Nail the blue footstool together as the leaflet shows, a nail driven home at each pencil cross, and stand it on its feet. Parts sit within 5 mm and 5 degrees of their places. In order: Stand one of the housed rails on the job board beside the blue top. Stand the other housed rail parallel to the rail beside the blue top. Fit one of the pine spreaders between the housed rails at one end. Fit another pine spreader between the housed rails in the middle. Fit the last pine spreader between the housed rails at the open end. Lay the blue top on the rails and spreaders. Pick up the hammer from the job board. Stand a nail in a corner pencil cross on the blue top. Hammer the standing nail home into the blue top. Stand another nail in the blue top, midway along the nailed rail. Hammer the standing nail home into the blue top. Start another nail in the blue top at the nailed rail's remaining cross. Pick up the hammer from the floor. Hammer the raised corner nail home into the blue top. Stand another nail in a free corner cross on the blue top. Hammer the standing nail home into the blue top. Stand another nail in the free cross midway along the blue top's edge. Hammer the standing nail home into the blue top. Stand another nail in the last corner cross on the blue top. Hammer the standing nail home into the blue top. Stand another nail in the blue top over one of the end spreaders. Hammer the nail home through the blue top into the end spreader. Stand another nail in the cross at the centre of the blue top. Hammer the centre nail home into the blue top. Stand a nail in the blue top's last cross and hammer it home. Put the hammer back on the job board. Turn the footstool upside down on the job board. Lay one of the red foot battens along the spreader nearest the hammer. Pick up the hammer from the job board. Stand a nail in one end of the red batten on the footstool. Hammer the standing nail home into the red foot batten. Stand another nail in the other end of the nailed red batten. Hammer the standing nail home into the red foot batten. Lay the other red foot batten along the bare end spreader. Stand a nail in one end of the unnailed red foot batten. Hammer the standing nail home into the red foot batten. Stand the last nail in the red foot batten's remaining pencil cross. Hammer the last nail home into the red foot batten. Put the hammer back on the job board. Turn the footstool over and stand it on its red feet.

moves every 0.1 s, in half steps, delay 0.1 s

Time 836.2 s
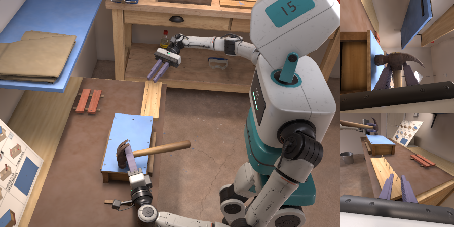C542 R495769609449535421416500554024e589725622 L478747474470490595492401487032e572756397

L513328481526500550500
L510438493507500517500
L492634513481500460500
L480732523467500431500e507496489
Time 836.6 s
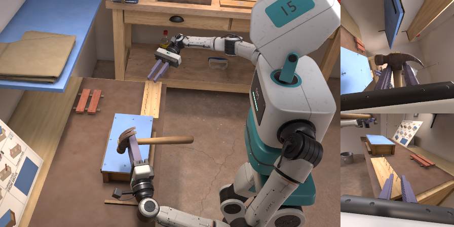C542 R495770609449535421416500554024e589725622 L479738473471484594501401483032e572756397

L497546503496500487500e503498497
L515362483512498544500e497496497
L512372484498500534500e495480470
L512492498463500495500
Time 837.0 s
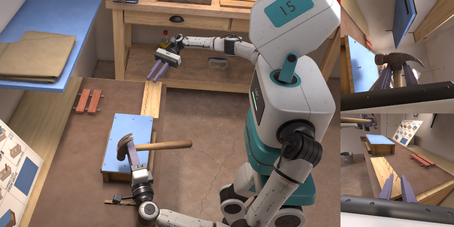C542 R495770609450535421416500554024e589725622 L479731472471484595507401486032e571753394

L506546500468498485500
L499516498488500495500
hold
hold
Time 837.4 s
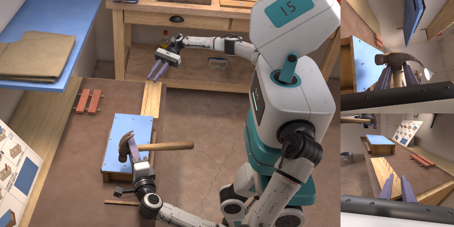C542 R495770609449535421416500554024e589725622 L480737473471500596500400501032e571749389

L504452499529502512500
L503416497555502522500
L503440497541502516500
L501502502512500498500
